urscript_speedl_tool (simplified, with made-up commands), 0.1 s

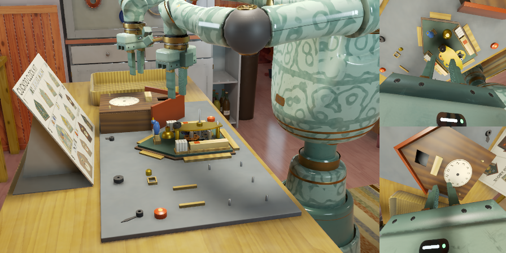R -174 300 1269, 0 100 0, -69 0 -73, 21. L -36 307 1041, 0 100 0, 64 0 77, 33. Base. Camera 475, 0 36 93, 100 1 0

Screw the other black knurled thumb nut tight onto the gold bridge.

right: speedl(in_tool([0.000, 0.000, 0.000, 0.00, 0.00, 0.00]), a=5)
right: rq_move(205)
left: speedl(in_tool([0.000, 0.000, 0.000, 0.00, 0.00, 0.00]), a=5)
left: rq_move(179)
set_base([0.000, 0.000, 0.00])
